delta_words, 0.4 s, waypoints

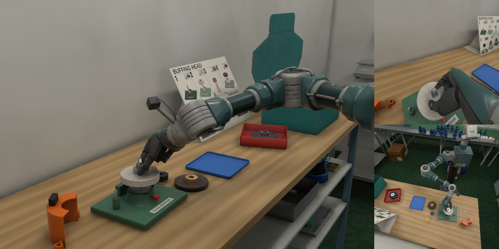R -113 426 1013, -56 82 -10, -17 1 99, 18, tips 15 23 125, 15 68 125, 7 45 62, -10 43 56, -22 41 51. Base. Camera 538, 0 29 96, 100 -1 0

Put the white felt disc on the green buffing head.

R down 10 away 1 tipaway 0 close 15t501518496i503483495m500500500r500500500l500500500 B500500500
